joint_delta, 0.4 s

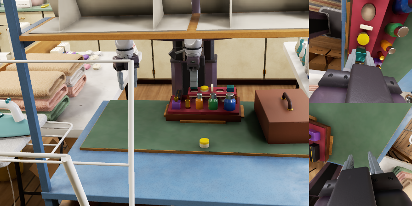R joints 4 21 56 67 0 36 -35, 467 -218 158, 0 0 -100, 52 -86 0, 45. L joints -27 34 28 107 -2 11 119, 357 40 127, 0 1 -100, 100 1 0, 29. Torso joints 837. Base. Camera 1955 171 750, -90 -17 -40, -16 98 -6

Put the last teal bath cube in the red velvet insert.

L501514504491499493505497 B500500500
